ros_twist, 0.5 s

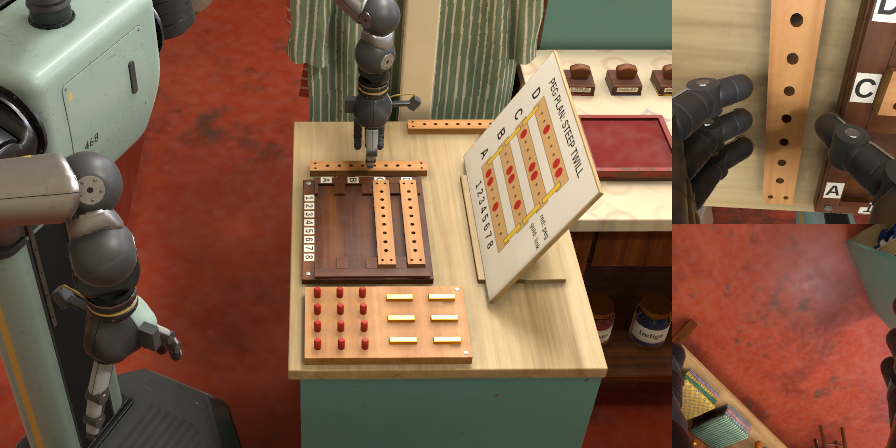R 421 -381 282, -1 0 -100, 0 100 0, 126, tips 0 -75 145, 23 74 147, 0 74 147, -23 74 147. L 369 485 33, -1 0 -100, 46 -89 0, 39, tips 0 29 145, 23 -28 147, 0 -28 146, -23 -28 147. Base. Camera 1007 -999 1300, -32 67 -67, 90 44 1

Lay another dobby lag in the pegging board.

right_twist: {linear: {x: 0.000, y: 0.000, z: 0.000}, angular: {x: 0.00, y: 0.00, z: 0.00}}
right_gripper: {position: 0.126}
right_thumb: {thumb_x: 0.000, thumb_y: 0.000, thumb_z: 0.000}
right_index: {index_x: 0.000, index_y: 0.000, index_z: 0.000}
right_middle: {middle_x: 0.000, middle_y: 0.000, middle_z: 0.000}
right_ring: {ring_x: 0.000, ring_y: 0.000, ring_z: 0.000}
left_twist: {linear: {x: -0.001, y: 0.000, z: -0.044}, angular: {x: 0.00, y: 0.00, z: 0.00}}
left_gripper: {position: 0.040}
left_thumb: {thumb_x: 0.000, thumb_y: 0.000, thumb_z: 0.000}
left_index: {index_x: 0.000, index_y: 0.002, index_z: 0.000}
left_middle: {middle_x: 0.000, middle_y: 0.002, middle_z: 0.000}
left_ring: {ring_x: 0.000, ring_y: 0.000, ring_z: 0.000}
cmd_vel: {linear: {x: 0.000, y: 0.000}, angular: {z: 0.000}}
